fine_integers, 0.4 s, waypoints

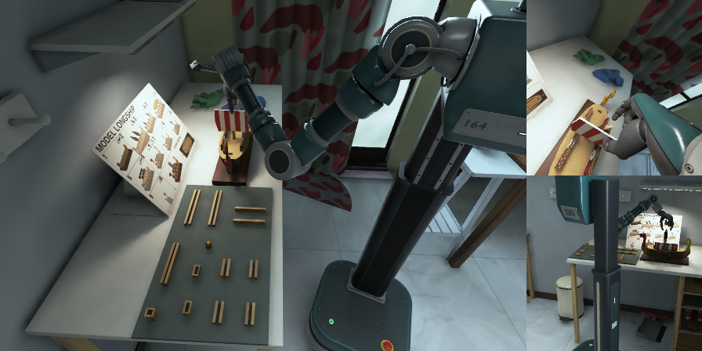R -112 -656 233, -3 -3 -100, -94 -34 4, 23, tips 15 20 124, 15 73 126, 7 44 66, -10 42 59, -22 41 53. Base. Camera 653 -196 695, -68 -30 -67, -41 91 1
-11244,-65608,23267,25311,-17832,-113,2308,1491,2039,12448,1527,7313,12563,655,4382,6562,-1000,4173,5912,-2219,4085,5333,0,0,0

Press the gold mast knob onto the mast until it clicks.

-4339,-65389,25604,26201,-16627,-73,2612,1496,1818,12446,1530,7517,12561,656,4355,7367,-998,4090,6438,-2076,3860,5815,-2,-3,-2
